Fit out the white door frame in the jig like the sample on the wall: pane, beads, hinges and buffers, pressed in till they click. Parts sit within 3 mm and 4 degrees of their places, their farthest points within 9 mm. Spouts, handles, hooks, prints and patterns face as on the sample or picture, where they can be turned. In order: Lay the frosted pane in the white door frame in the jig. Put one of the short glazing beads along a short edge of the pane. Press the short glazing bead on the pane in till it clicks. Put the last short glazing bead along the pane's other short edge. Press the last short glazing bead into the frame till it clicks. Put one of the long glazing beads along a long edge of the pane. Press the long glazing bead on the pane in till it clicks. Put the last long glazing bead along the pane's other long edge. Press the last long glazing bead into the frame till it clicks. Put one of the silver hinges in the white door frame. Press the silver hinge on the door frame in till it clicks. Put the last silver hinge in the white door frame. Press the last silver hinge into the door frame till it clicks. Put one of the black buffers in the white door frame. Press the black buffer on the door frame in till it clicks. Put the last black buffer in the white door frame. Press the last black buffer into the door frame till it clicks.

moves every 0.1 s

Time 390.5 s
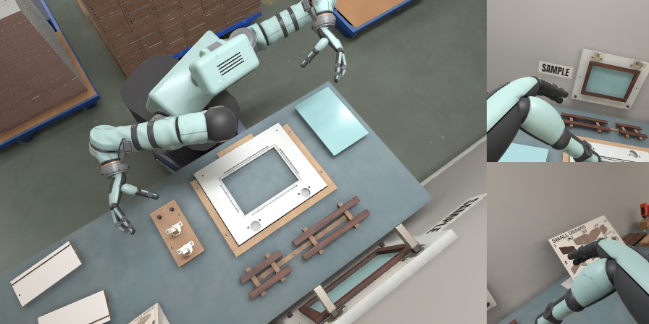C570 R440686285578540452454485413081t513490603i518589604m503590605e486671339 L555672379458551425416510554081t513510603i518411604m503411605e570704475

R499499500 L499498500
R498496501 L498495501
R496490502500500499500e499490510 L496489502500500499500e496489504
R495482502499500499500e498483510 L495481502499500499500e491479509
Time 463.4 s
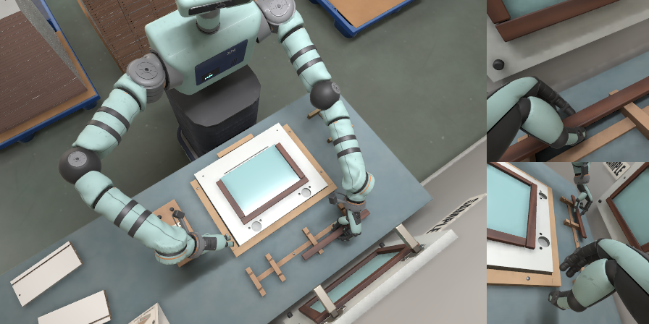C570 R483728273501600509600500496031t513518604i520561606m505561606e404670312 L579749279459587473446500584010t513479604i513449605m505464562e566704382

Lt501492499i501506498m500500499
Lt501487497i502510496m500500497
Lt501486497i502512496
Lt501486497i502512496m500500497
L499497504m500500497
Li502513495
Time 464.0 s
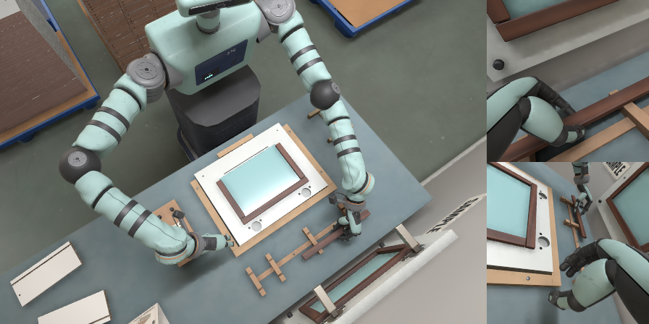C570 R483729272501600509600500496031t513518604i520561606m505561606e404670312 L579749279459587473446500584008t513477604i513449605m505464558e567705383

Lm500500497
hold
hold
L499496504t501487496m500500498
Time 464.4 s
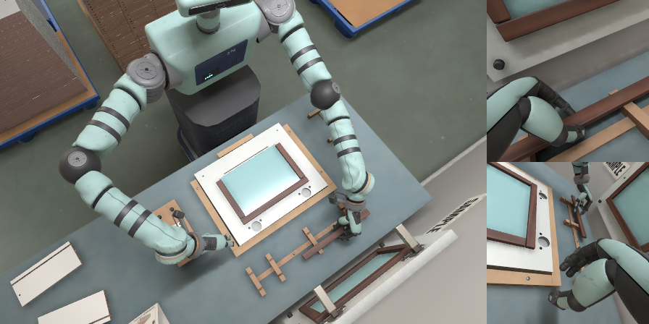C570 R483729272501600509600500496031t513518604i520561606m505561606e404670312 L579749279459587473446500584008t513477605i513449605m506464555e567705383

L499493504
L499491504
L497488505m500499499
L492488510
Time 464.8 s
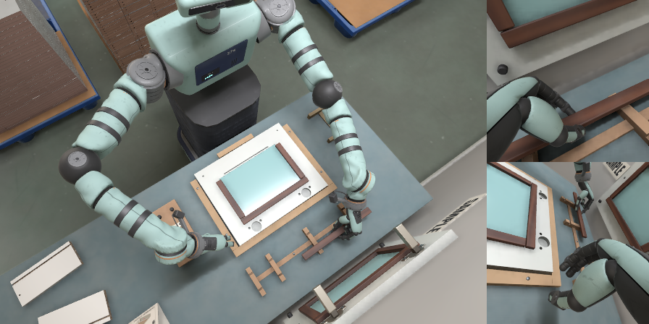C570 R483729272501600509600500496031t513518604i520561606m505561606e404670312 L579746280459587473446500584008t512477604i513449605m506463554e569705384

L485489516
L477490523e524512523
L471493529
L465496534500500501500
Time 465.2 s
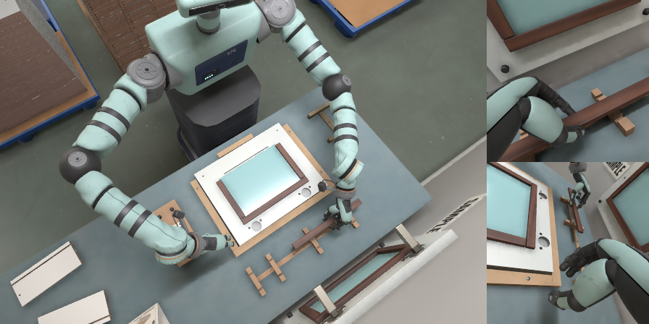C570 R484729273501600509600500496031t513518604i520561606m505561606e404670312 L569743288460587473445501584009t512477604i513449605m506463553e579711395

L461497536
L460497537
L460498537
L460498536
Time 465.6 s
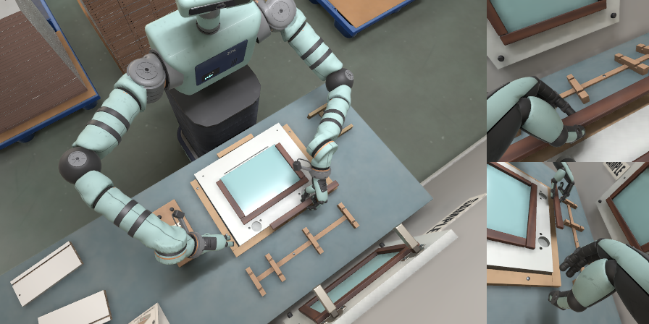C570 R483728273501600509600500496031t513518604i520561606m505561606e404670312 L551742304460587472445501584009t512477604i513449605m506463553e584718405

L461498536
L461498536
L460498536
L460498536501500500500
